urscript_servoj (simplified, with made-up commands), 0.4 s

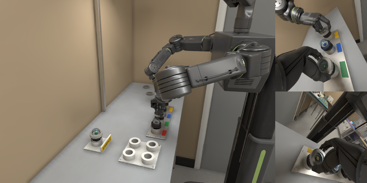R joints 87 50 -116 106 118 -72 -111, 352 -191 77, 0 0 -100, -91 42 0, 50, tips 13 7 105, 20 70 105, 5 71 105, -9 35 47, -18 35 42. L joints 82 32 -115 119 46 -37 38, 381 -12 71, 0 1 -100, -35 93 1, 52, tips 14 -7 105, 20 -72 105, 5 -71 105, -8 -34 54, -18 -33 49. Torso joints 806. Base. Camera 376 892 547, 13 -92 -37, -99 -14 1
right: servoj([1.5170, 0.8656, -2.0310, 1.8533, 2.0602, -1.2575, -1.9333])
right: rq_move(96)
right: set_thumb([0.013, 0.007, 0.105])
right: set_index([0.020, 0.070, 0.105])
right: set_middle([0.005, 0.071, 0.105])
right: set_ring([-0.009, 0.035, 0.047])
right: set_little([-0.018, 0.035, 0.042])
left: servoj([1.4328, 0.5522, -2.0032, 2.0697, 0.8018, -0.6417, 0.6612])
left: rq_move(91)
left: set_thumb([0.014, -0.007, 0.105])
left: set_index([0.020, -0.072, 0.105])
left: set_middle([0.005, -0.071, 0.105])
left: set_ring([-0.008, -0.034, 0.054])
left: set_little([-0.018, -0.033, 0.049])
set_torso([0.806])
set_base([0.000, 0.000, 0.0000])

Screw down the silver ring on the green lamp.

right: servoj([1.5169, 0.8580, -2.0417, 1.8457, 2.0608, -1.2465, -1.9394])
right: rq_move(142)
right: set_thumb([0.014, 0.023, 0.103])
right: set_index([0.020, 0.062, 0.105])
right: set_middle([0.005, 0.063, 0.104])
right: set_ring([-0.009, 0.036, 0.047])
left: servoj([1.5921, 0.4478, -2.1403, 1.8795, 1.8353, -0.4464, -0.6468])
left: rq_move(141)
left: set_thumb([0.013, -0.023, 0.103])
left: set_index([0.019, -0.063, 0.105])
left: set_middle([0.005, -0.063, 0.104])
left: set_ring([-0.008, -0.034, 0.051])
left: set_little([-0.017, -0.033, 0.046])
set_torso([0.803])
set_base([0.000, 0.000, 0.0002])
